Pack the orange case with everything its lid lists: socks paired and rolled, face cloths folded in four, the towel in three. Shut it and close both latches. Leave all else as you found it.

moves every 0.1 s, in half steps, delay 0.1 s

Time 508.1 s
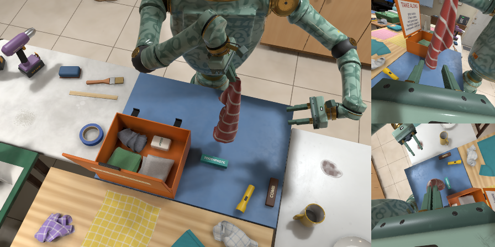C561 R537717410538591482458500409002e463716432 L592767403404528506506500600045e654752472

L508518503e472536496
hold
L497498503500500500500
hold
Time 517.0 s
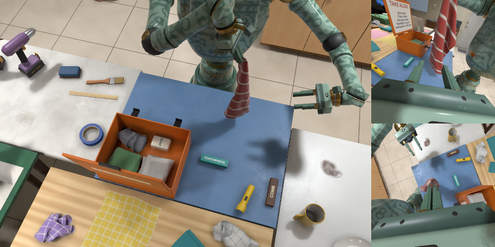C561 R544717430538591483458501409002e471716452 L601771423403524508508500600045e653764491

hold
hold
hold
hold
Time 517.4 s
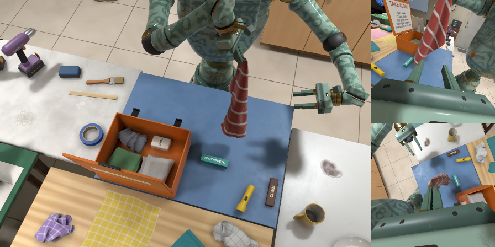C561 R544717430538591483458500409002e471716452 L601771423403524508508500600045e653764491

hold
hold
hold
hold
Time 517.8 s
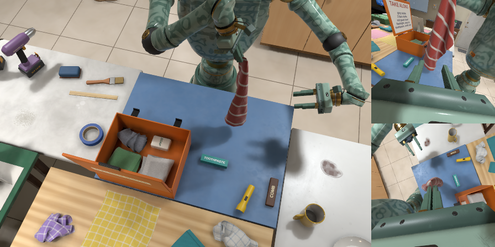C561 R544717430538591483458500409002e471716452 L601771423403524508508500600045e653764491

hold
hold
hold
hold
